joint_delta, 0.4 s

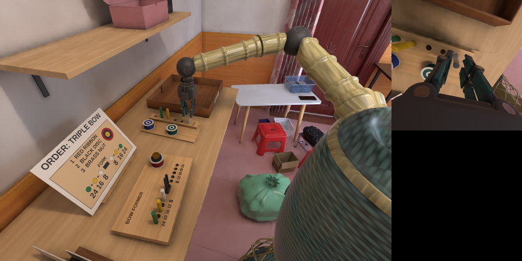R joints 110 32 69 96 -74 -79 -61, 775 -86 95, 0 0 -100, -87 -50 1, 26. Torso joints 557. Base. Camera 125 431 646, 59 -51 -63, -66 -75 -2

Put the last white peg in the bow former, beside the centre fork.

R491501501501492504503500 B500500500
